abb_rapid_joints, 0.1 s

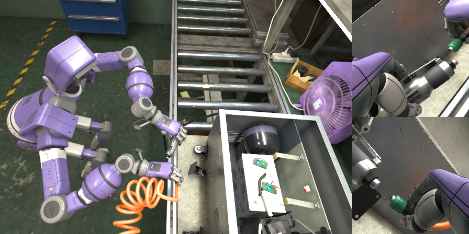R joints 78 71 -27 120 17 -57 51, 648 -368 865, 64 -25 -72, 75 0 67, 12, tips 15 32 124, 20 58 125, 4 59 126, -13 56 122. L joints 150 -2 -96 80 56 -63 72, 639 -193 871, 32 -8 -94, -87 37 -32, 35, tips 15 -22 124, 21 -71 125, 4 -71 125, -13 -72 122. Torso joints 170. Camera 599 -615 1689, 4 56 -83, 100 0 5
T_ROB_R: MoveAbsJ [78.1,71.1,-26.6,119.7,17.5,-56.6,50.6], vmax, fine, tool0;
T_ROB_R: g_MoveTo 11.8;
T_ROB_R: Set_thumb [15.5,31.5,124.1];
T_ROB_R: Set_index [20.3,58.1,125.2];
T_ROB_R: Set_middle [3.6,58.6,125.7];
T_ROB_R: Set_ring [-12.5,56.4,122.2];
T_ROB_L: MoveAbsJ [150.1,-1.7,-96.5,80.1,56.2,-63.5,71.6], vmax, fine, tool0;
T_ROB_L: g_MoveTo 34.5;
T_ROB_L: Set_thumb [15.3,-21.7,124.2];
T_ROB_L: Set_index [20.7,-71.1,125.3];
T_ROB_L: Set_middle [4.0,-71.4,125.3];
T_ROB_L: Set_ring [-12.8,-71.9,121.8];
Set_torso [170.5];

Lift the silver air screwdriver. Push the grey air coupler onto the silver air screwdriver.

T_ROB_R: MoveAbsJ [73.1,73.3,-23.7,123.6,12.3,-54.1,57.6], vmax, fine, tool0;
T_ROB_R: g_MoveTo 0.2;
T_ROB_R: Set_thumb [16.7,50.5,117.9];
T_ROB_R: Set_index [20.0,48.4,121.6];
T_ROB_R: Set_middle [4.1,53.1,123.4];
T_ROB_R: Set_ring [-12.7,54.2,121.6];
T_ROB_L: MoveAbsJ [148.3,-4.4,-94.1,78.5,51.6,-73.2,78.1], vmax, fine, tool0;
T_ROB_L: g_MoveTo 19.5;
T_ROB_L: Set_thumb [16.1,-58.1,110.3];
T_ROB_L: Set_index [19.9,-49.3,119.0];
T_ROB_L: Set_middle [3.9,-59.7,121.9];
T_ROB_L: Set_ring [-12.4,-66.2,120.6];
Set_torso [169.6];
